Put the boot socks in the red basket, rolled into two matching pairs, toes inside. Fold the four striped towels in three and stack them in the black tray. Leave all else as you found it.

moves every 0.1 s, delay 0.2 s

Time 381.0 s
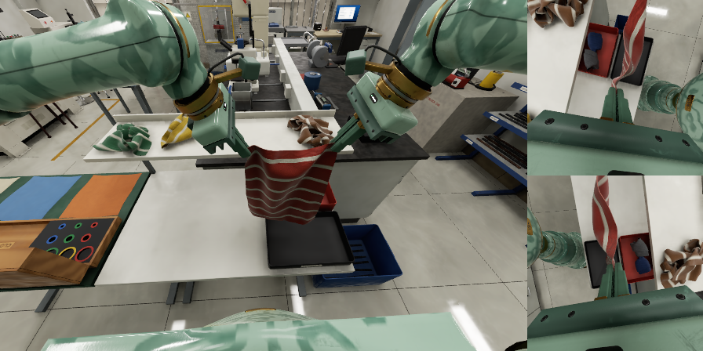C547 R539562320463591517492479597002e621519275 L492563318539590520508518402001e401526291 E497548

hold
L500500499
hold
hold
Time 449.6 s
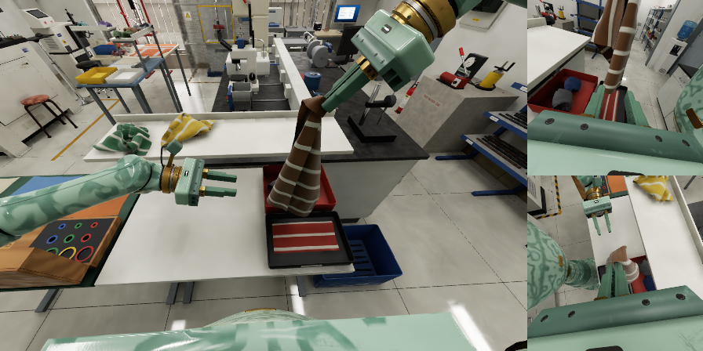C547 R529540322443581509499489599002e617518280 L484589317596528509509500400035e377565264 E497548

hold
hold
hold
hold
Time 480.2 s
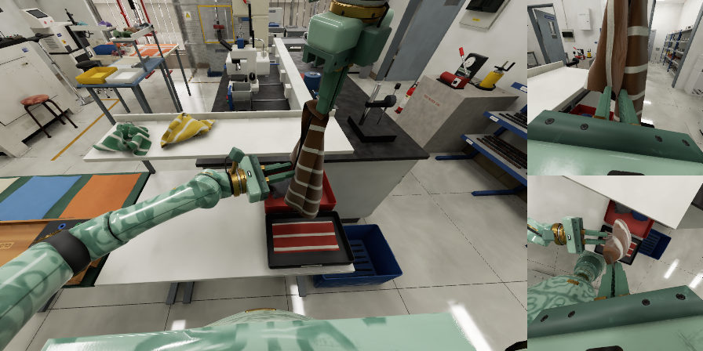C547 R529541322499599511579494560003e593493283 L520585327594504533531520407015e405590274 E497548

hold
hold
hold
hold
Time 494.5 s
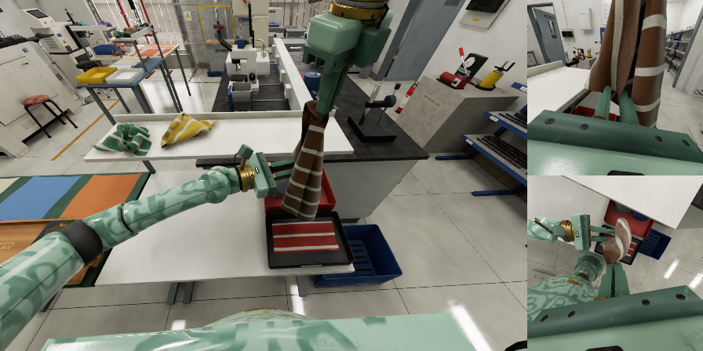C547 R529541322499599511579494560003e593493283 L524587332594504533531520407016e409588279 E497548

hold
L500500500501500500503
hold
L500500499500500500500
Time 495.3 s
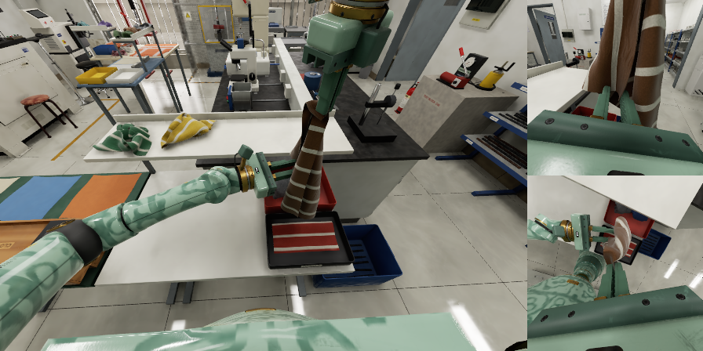C547 R529541322499599511579494560003e593493283 L524587332594504533531521407016e409588279 E497548

hold
hold
L500500500500500500503
hold
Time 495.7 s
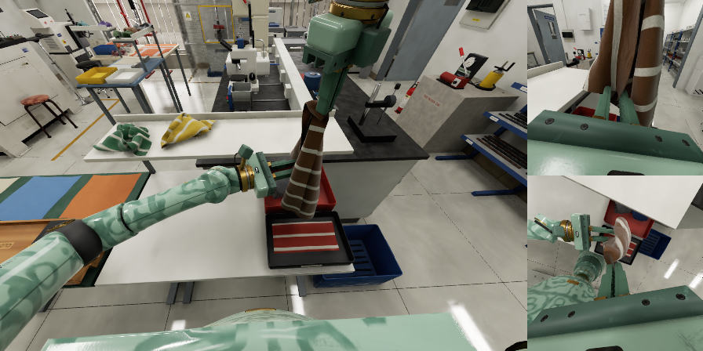C547 R529541322499599511579494560003e593493283 L524587332594504533531521407016e409588279 E497548

hold
L500499499500500500497
hold
hold
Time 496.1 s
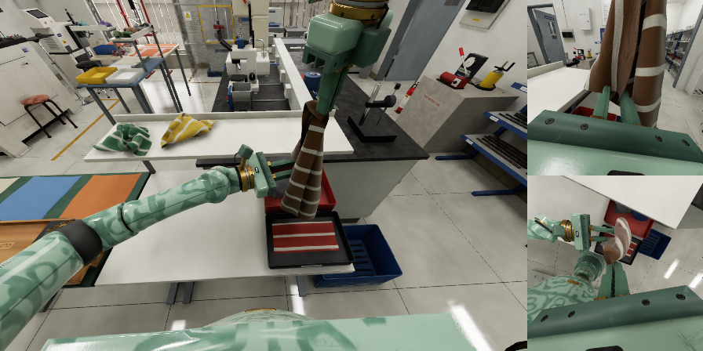C547 R529541322499599511579494560003e593493283 L524587332594504533531521407019e409588279 E497548

hold
hold
hold
hold
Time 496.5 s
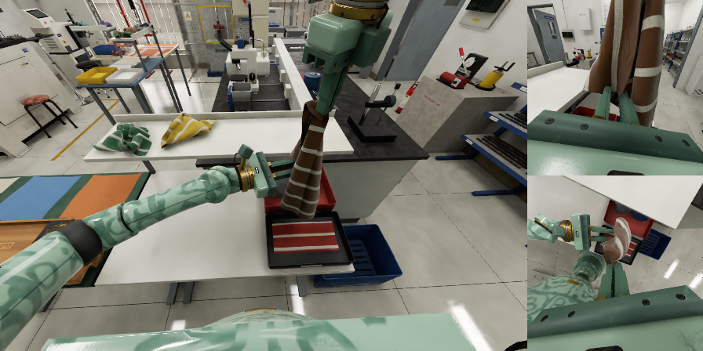C547 R529541322499599511579494560003e593493283 L524586332594504533531521407016e409588279 E497548

L500500499500500500503
hold
hold
L500499500500500500497
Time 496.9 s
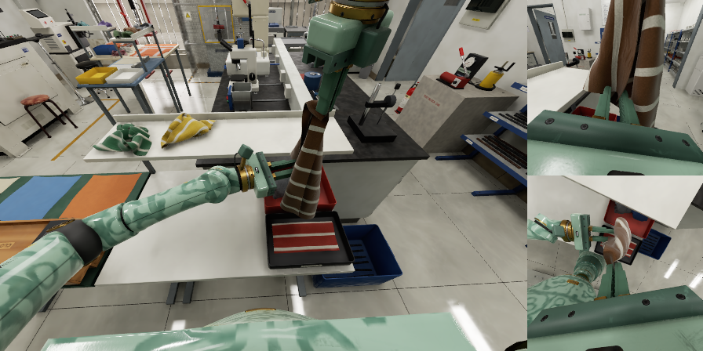C547 R529541322499599511579494560003e593493283 L524587332594504533531521407019e409588279 E497548

hold
hold
hold
hold
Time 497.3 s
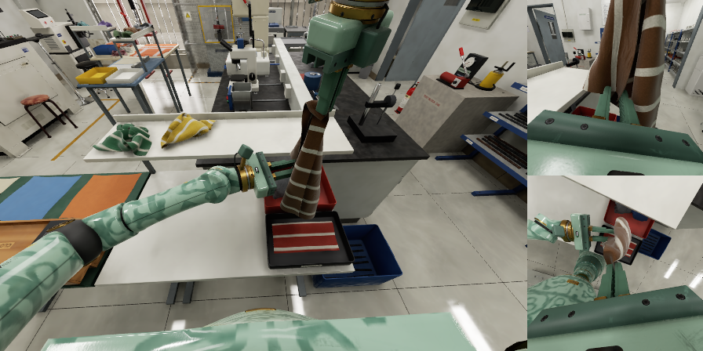C547 R529541322499599511579494560003e593493283 L524586332594504533531521407016e409588279 E497548

hold
L500500499500500500503
hold
hold
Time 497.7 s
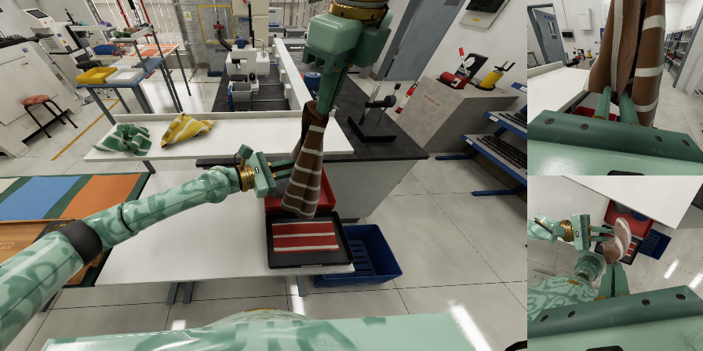C547 R529541322499599511579494560003e593493283 L524586332594504533531521407016e409588279 E497548

L500500500500500500497
L500499500500500500494
L500498499
L501497498500500500494
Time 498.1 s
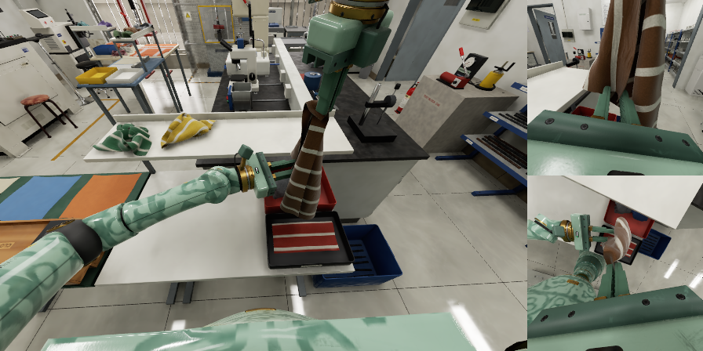C547 R529541322499599511579494560003e593493283 L524587332594504533531521407013e409588279 E497548

L501497498500500500494
L501497498500500500495
hold
hold
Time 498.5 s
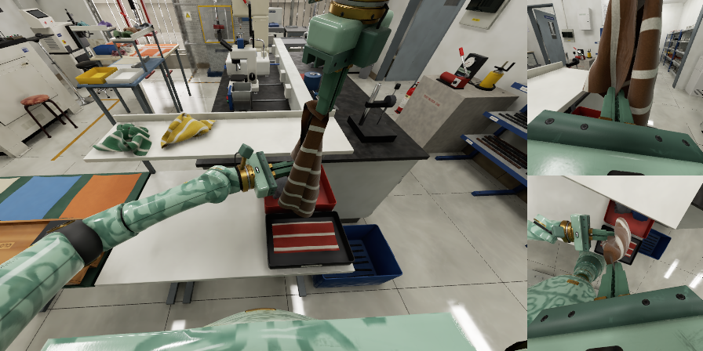C547 R529541322499599511579494560003e593493283 L524586331594504533531521407003e409588279 E497548

hold
hold
hold
hold
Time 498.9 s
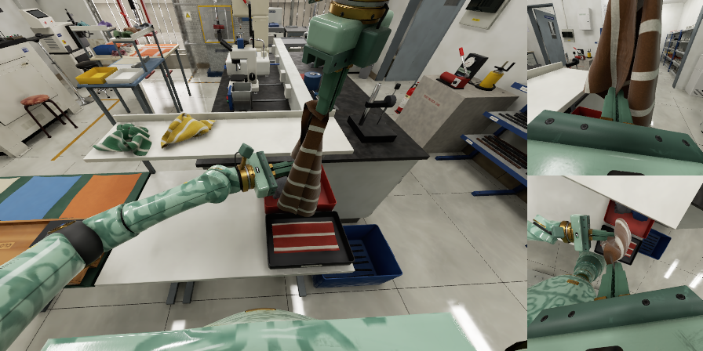C547 R529541322499599511579494560003e593493283 L525585331594504533531521407002e409588278 E497548

hold
hold
L501500499
hold
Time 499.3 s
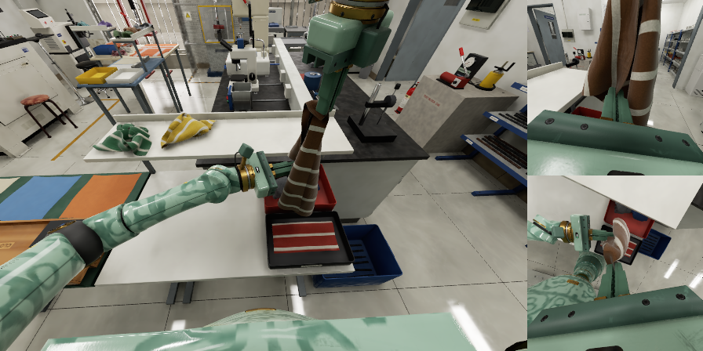C547 R529541322499599511579494560003e593493283 L525585331594504533531521407002e409588278 E497548

hold
hold
hold
hold
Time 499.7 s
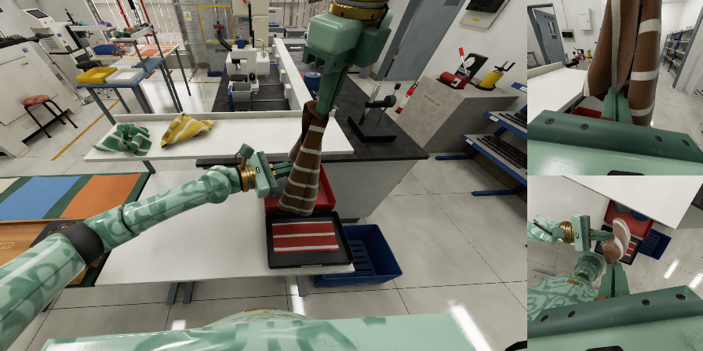C547 R529541322499599511579494560003e593493283 L525586331594504533531521407002e409589278 E497548

hold
hold
hold
R500501500500498500500 L497498500500500502500
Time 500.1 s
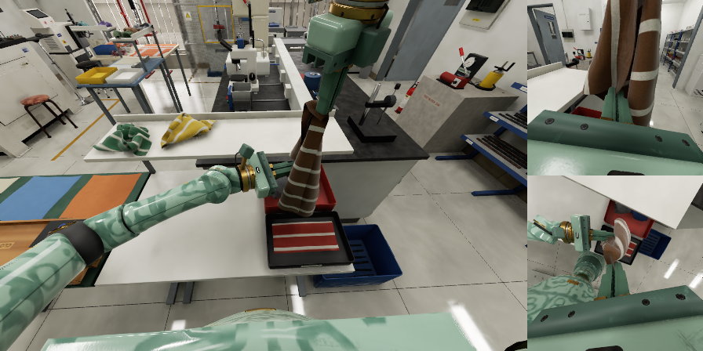C547 R529541322499599511579494560003e593493283 L525586331594504533531521407002e409589278 E497548

R500502499500496500500 L493497499499500504500
R500504498500493500500 L488496499497501508500
R500506498501491501500 L484495499496501511500
R500507498501489501500 L480493499496501513500
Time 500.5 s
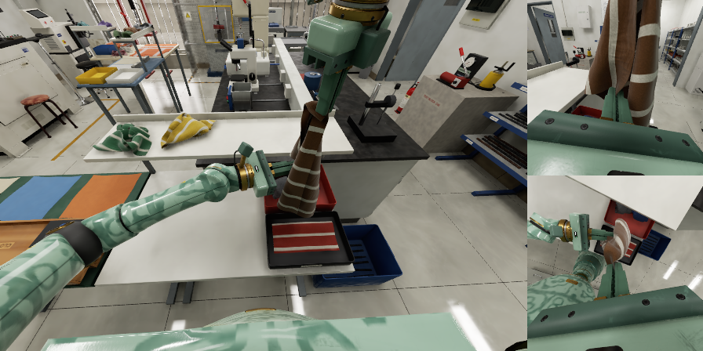C547 R529542322499599511578494563003e593494284 L523585331594507533531521407002e408588278 E497548

R500507498501489501500 L479493498496501514500
R500507498501488502500 L478493498496501514500
R500508498501488502500 L478493497496501514500
R499508497501488502500 L479491496496501514500
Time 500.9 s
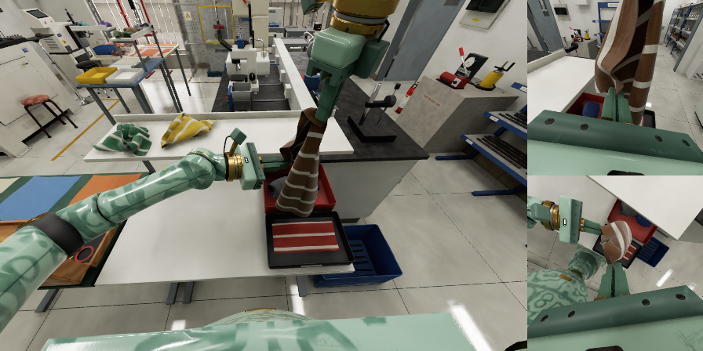C547 R529545321496599512568494573003e596497285 L516583331592525531526521406002e402581280 E497548

R498509496501488501500 L480489495496501515500
R497509496501488501500 L480489493496501515500
R496510496501489501500 L480488492495501514500
R495510496501489502500 L481487491495501514500
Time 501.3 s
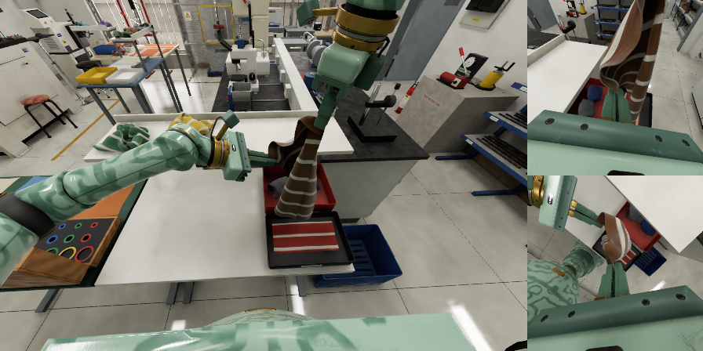C547 R528549320492599512554494584002e599502287 L506579329585546528521520404002e396568283 E497548

R496510496501488502500 L481487491496501514500
R496511496501488501500 L481487491496502514500
R495510496501488501500 L480487490496502514500
R495510496501489501500 L480486489496501514500
